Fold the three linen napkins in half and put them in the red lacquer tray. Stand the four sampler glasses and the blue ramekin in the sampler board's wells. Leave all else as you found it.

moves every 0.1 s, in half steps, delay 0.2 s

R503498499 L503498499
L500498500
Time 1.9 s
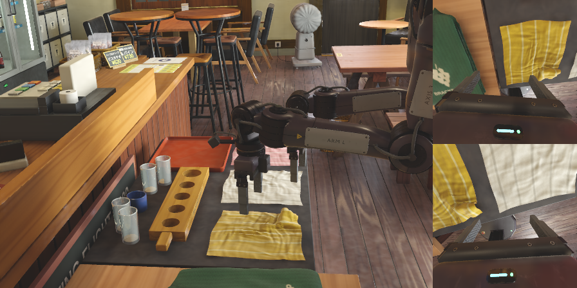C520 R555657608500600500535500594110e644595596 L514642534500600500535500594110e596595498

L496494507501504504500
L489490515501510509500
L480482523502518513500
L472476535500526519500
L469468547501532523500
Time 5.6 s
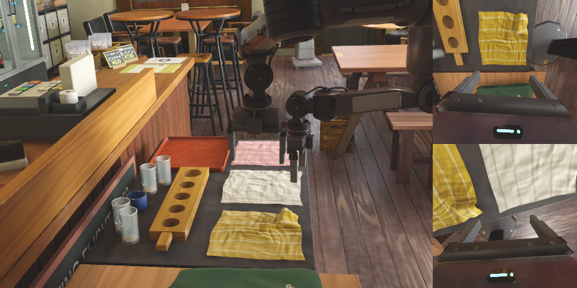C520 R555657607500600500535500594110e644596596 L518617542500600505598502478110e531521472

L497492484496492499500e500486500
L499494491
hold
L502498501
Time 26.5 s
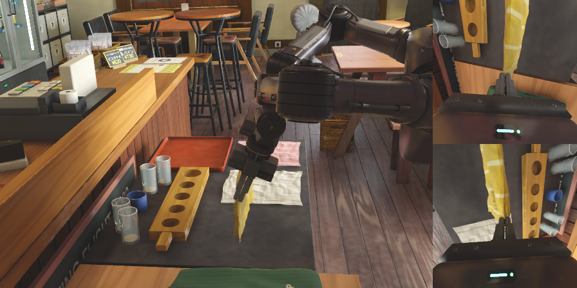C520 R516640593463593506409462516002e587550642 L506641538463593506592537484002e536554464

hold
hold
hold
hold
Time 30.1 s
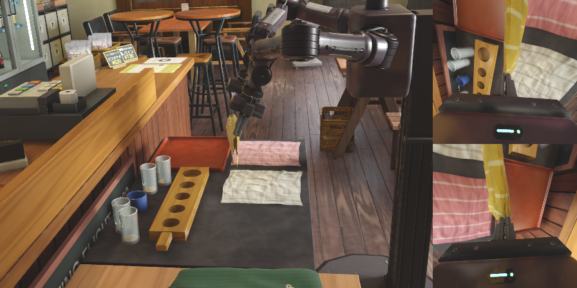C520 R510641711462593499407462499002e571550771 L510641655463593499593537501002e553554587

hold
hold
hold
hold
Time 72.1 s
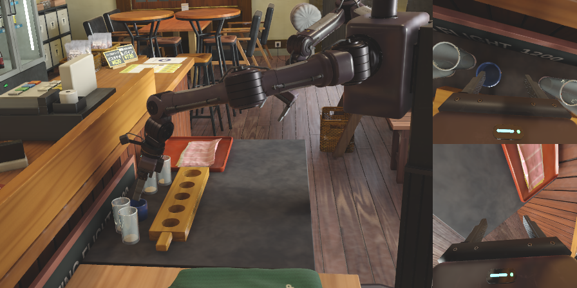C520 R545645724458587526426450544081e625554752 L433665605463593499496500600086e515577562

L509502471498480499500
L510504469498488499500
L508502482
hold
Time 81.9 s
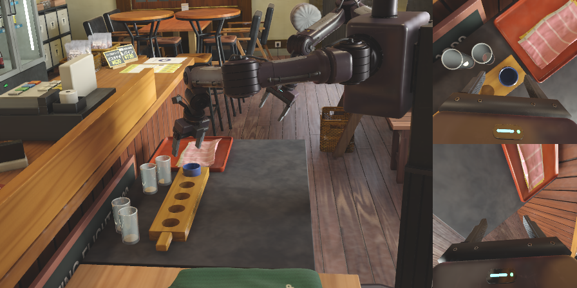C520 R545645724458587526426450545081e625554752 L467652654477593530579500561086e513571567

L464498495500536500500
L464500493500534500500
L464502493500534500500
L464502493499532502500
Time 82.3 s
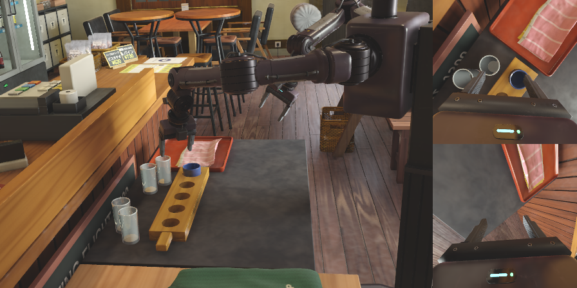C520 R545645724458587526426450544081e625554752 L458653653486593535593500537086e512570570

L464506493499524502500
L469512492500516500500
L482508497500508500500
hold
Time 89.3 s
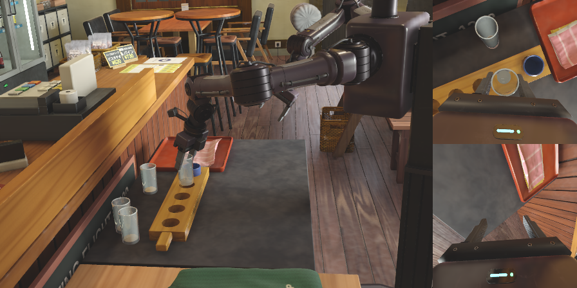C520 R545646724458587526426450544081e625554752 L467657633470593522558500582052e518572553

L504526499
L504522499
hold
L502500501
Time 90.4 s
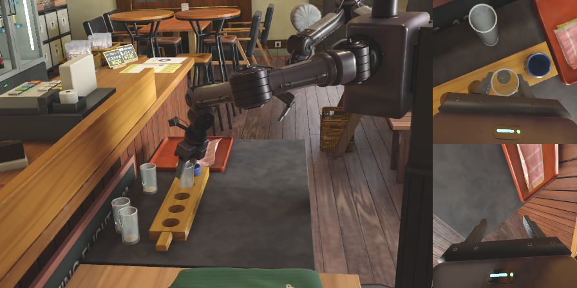C520 R545645724458587526426450545081e625554752 L466664634470593522558500582052e518575554

hold
L504486499
L505466497
L505450497
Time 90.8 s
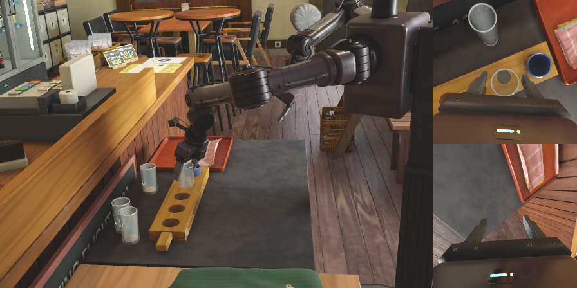C520 R545646724458587526426450545081e625554752 L466665634470593522558500582076e518575555

L505440497500498500500
L494446498500496500500
L474464502500492500500
L449484509500488500500
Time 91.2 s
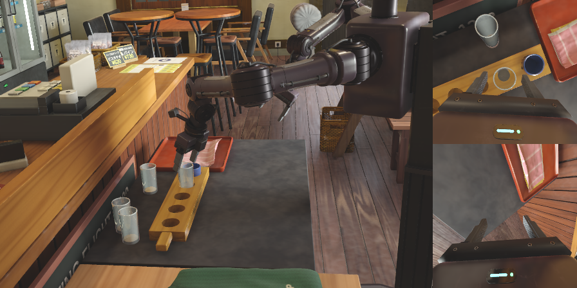C520 R545645724458587526426450544081e625554752 L467655633469593522557500582076e519572552

L426498515498484499500e472496556
L417506518499482502500e472496569
L417506516499482502500
L434510511500488500500
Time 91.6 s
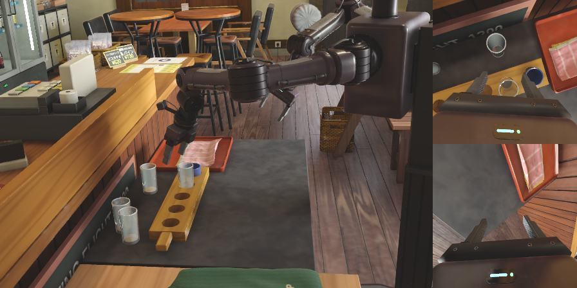C520 R545645724458587526426450545081e625555752 L456651635468593519550500587076e516571559

L455518509500494500500
L476516503499496502500
L494508500
hold
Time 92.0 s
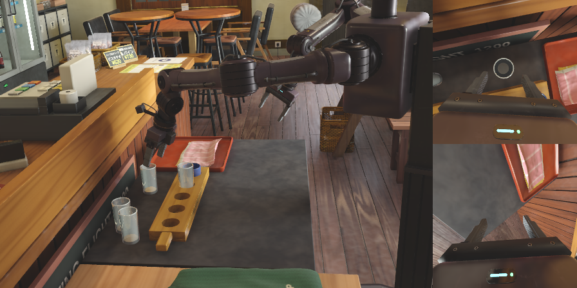C520 R545646724458587526426450544081e625554752 L441654638467593516542500591076e512572572

hold
hold
hold
L497510501
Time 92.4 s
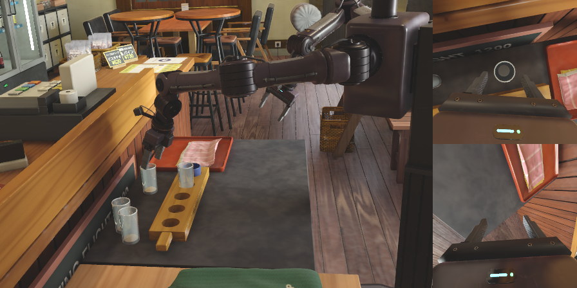C520 R545645724458587526426450544081e625554752 L440655638466593515541500591076e512573573

L492524504
L490534505
L490536505
L491530503
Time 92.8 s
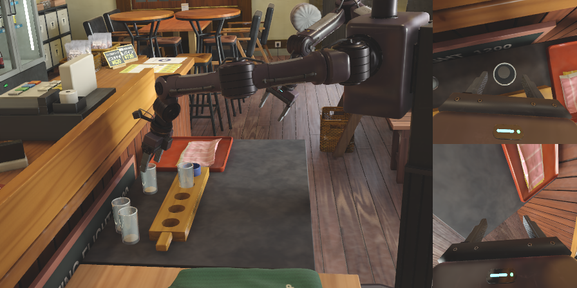C520 R545645724458587526426450545081e625554752 L438659639466593515541500591076e511574575

L493524502
L497512501
L502504501
hold
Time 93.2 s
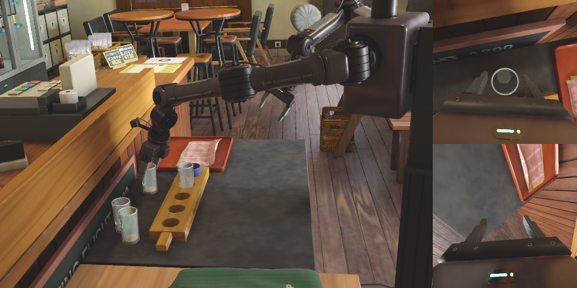C520 R545646724458587526425450544081e625554752 L436666639466593515541500591076e511578579

hold
hold
L504496499500500500469
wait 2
L503498499
hold
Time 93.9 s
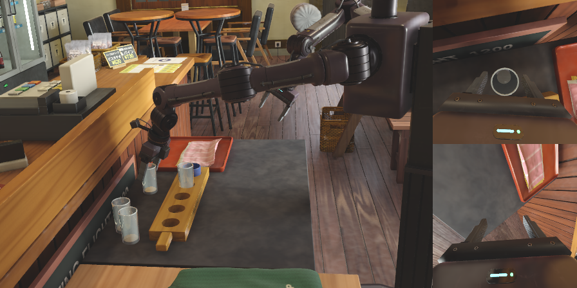C520 R545645724458587526426450545081e625554752 L436666640466593515541500591075e511578580

hold
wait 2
L502488501
L502472501500500500490
L505452497
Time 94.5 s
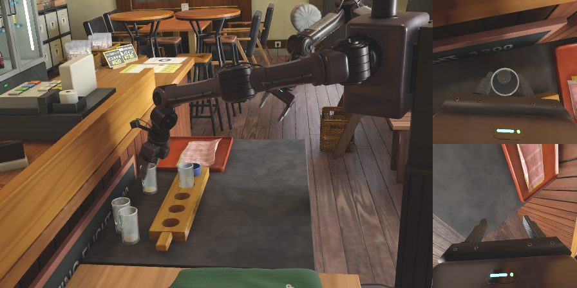C520 R545645724458587526426450545081e625554752 L436666639466593515541500591052e511578580

L511440491
L520442483500502500500e502474473
L532458472e506480460
L546476460500502500500e512484441
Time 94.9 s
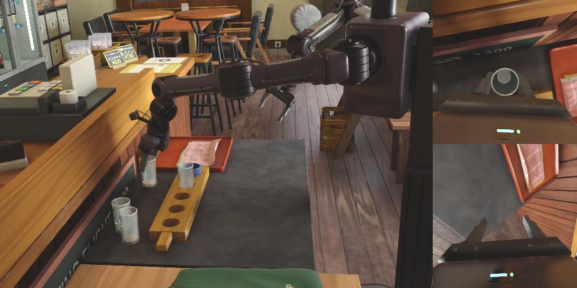C520 R545646724458587526425450545081e625554752 L436657639466593515541500591052e511574576

L558488447
L567496439500504500500
L570498436
L567502441500504500500
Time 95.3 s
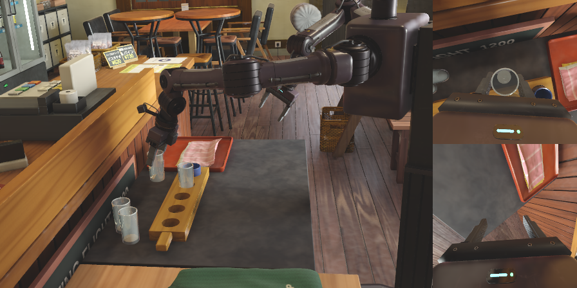C520 R545646724458587526426450545081e625555752 L445652630466593516542500591052e514570562

L558506449
L544512459
L532518472
L519516485
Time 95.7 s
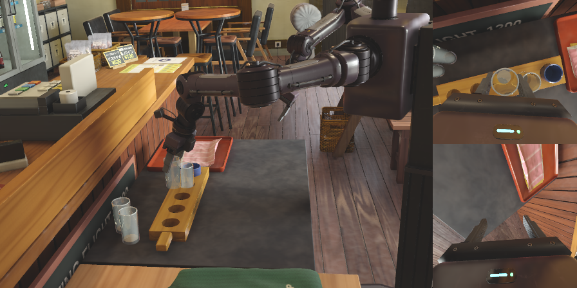C520 R545645723458587526426450544081e625555752 L459652617466593517545500590052e523571545

L510508495
hold
hold
hold
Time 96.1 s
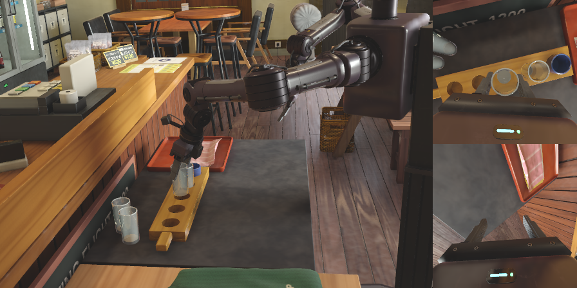C520 R545645724458587526426450545081e625555752 L463656613466593517545500589052e526572541

hold
L500508500
L500518500
L502524501
L502526501
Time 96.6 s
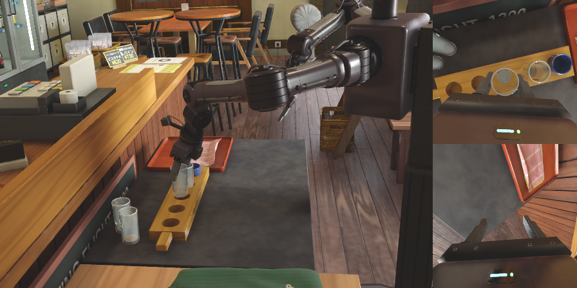C520 R545645724458587526426450544081e625555752 L463657613466593517545500590052e526572541

L502524501
L502520501e492498512
L502512501e493494508
Le496500505
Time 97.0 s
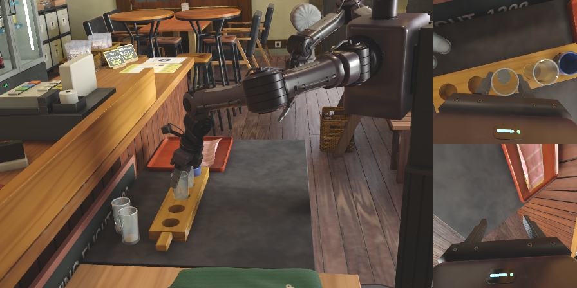C520 R545645724458587526426450544081e625555752 L463663613467593516545500590052e525574542

hold
hold
L502500501500500500524
hold
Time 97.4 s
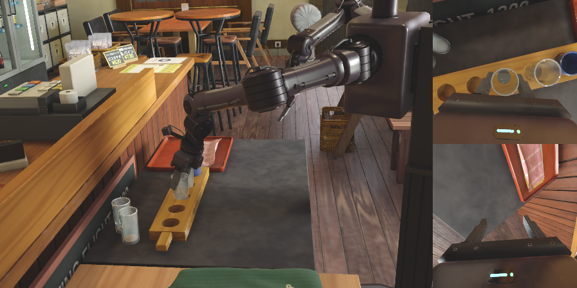C520 R545645724458587526426450544081e625554752 L463664613466593517545500590052e525573543

hold
hold
hold
L504498499
L504494499
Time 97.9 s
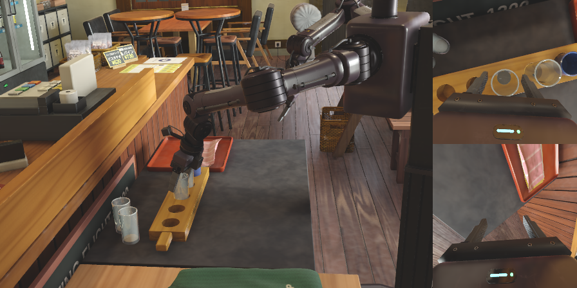C520 R545646724458587526425450545081e625555752 L463664613466593517545500590076e525573543

L505478497
L507458498
L508444496
L503440490
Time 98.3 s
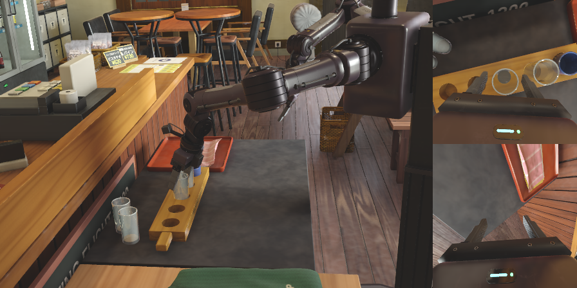C520 R545645724458587526426450544081e625554752 L463662613466593517545500590076e525573542

L489454480
L474474469
L454490452
L439498439
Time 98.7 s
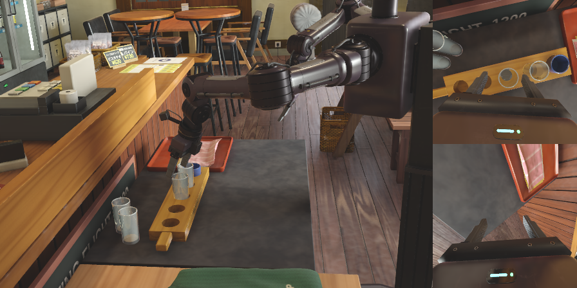C520 R546645724458587526426450545081e625554752 L462651609466593517545500589076e528571539

L434502431
L434502429500498500500
L434500431
L433500433e478496524
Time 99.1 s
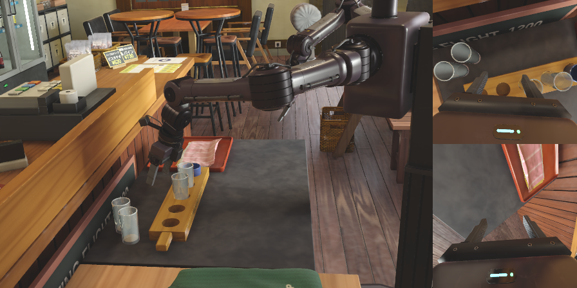C520 R545645724458587526426450544081e625555752 L448651596467593517544500590076e528571538

L436502436
L444504445499498502500
L463514459
L477518472
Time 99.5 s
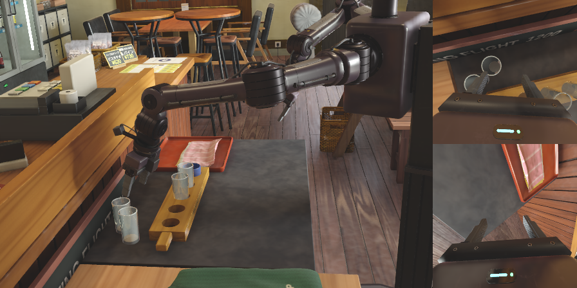C520 R545645724458587526426450544081e625554752 L433652581467593517544500590076e525570542

L492510487
L501502498
hold
hold
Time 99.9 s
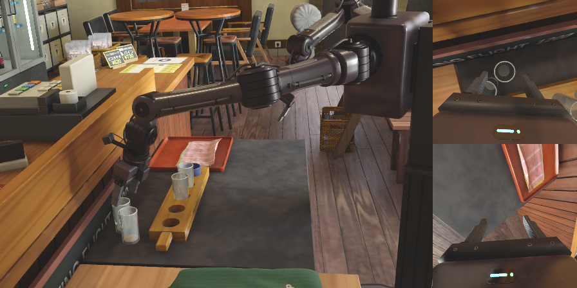C520 R545645724458587526426450544081e625554752 L428655576466593516543500590076e522572546

hold
L497510501
L492524504
L491532508
L491534508
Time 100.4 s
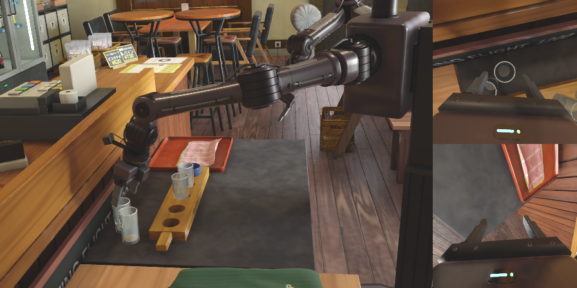C520 R545645724458587526426450544081e625554752 L427656576466593516543500590076e522572547

L492532506
L492526504
hold
L501500503
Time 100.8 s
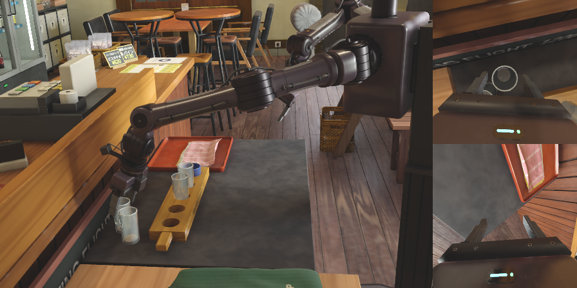C520 R545646724458587526425450544081e625554752 L425664578466593516543500590076e519576552

hold
hold
L504498499
hold
hold
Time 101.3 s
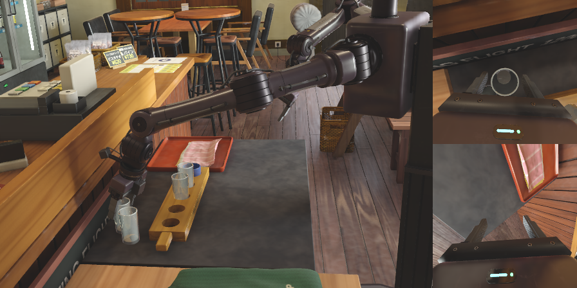C520 R545645724458587526426450544081e625554752 L424666578466593516543500590076e518577554

hold
L506496502
hold
hold
hold
L504496499500500500469
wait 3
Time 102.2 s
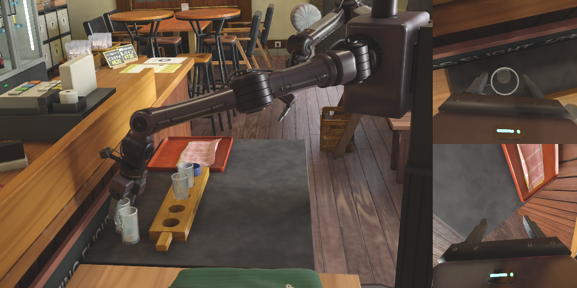C520 R545645724458587526426450544081e625554752 L424666578466593516543500590076e518577554

hold
hold
hold
hold
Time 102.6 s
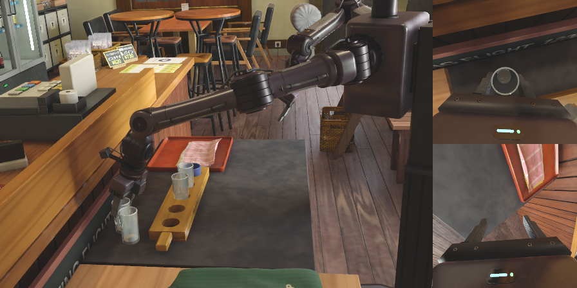C520 R545645724458587526426450544081e625554752 L424666578466593516543500590052e518577554

L504488501
L504470501500500500490
L506450502
L513438504
L526442510500496500500
